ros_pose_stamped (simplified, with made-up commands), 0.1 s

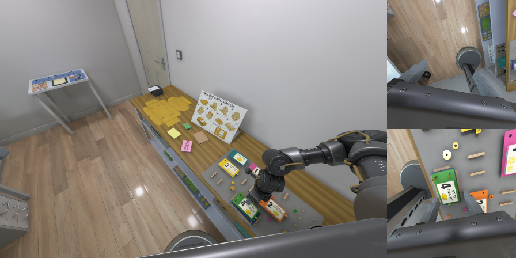R 295 -322 125, 1 0 -100, 55 -83 0, 58. L 349 469 569, 0 0 -100, 0 -100 0, 110. Base. Head -7 46. Camera 131 -8 819, 69 -9 -72, -12 -99 0
right_pose: {position: {x: 0.2947, y: -0.3221, z: 0.1245}, orientation: {x: -0.958, y: -0.288, z: -0.003, w: 0.000}}
right_gripper: {position: 0.0581}
left_pose: {position: {x: 0.3494, y: 0.4695, z: 0.5690}, orientation: {x: 1.000, y: 0.000, z: -0.001, w: 0.001}}
left_gripper: {position: 0.1100}
base: {forward: 0.0000, left: 0.0000, turn_left: 0.000}
head: {pan: -0.124, tilt: 0.802}

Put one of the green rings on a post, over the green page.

right_pose: {position: {x: 0.2815, y: -0.3718, z: 0.1221}, orientation: {x: -0.958, y: -0.288, z: -0.002, w: 0.000}}
right_gripper: {position: 0.0263}
left_pose: {position: {x: 0.3487, y: 0.4679, z: 0.5699}, orientation: {x: 1.000, y: 0.000, z: 0.000, w: 0.000}}
